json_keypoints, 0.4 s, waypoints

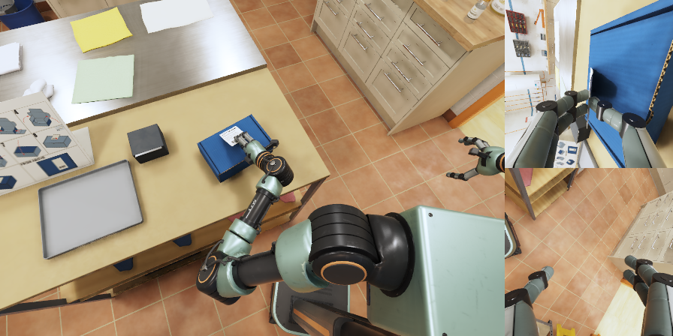R 490 -270 1039, 49 13 -86, 86 -20 46, 103, tips 0 -61 146, 12 60 147, -12 59 147. L 432 479 1016, 62 62 -48, -34 -35 -88, 0, tips 0 7 144, 12 -6 146, -12 -7 146. Base. Camera -4 371 1780, 40 6 -91, 18 -98 2
{"right": {"points": [431.5, -285.2, 1142.4, 437.3, -257.5, 1010.5, 543.7, -282.0, 1067.5], "thumb": [0.0, -60.9, 145.8], "index": [11.5, 59.6, 146.8], "middle": [-11.5, 59.2, 146.9]}, "left": {"points": [357.5, 404.8, 1073.3, 428.3, 476.0, 1006.8, 435.0, 482.9, 1024.3], "thumb": [0.0, 7.5, 144.4], "index": [11.5, -6.0, 146.0], "middle": [-11.5, -6.7, 145.8]}, "base": [0.0, 0.0, 0.000]}

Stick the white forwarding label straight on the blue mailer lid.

{"right": {"points": [431.9, -284.1, 1142.5, 437.5, -256.4, 1010.6, 544.1, -281.0, 1067.7], "index": [11.5, 59.9, 146.7], "middle": [-11.5, 58.9, 146.8]}, "left": {"points": [368.1, 416.2, 1076.3, 422.5, 470.8, 983.8, 432.5, 481.0, 997.8], "thumb": [0.0, 3.0, 142.2], "index": [11.5, -2.4, 144.2], "middle": [-11.5, -3.8, 144.5]}}
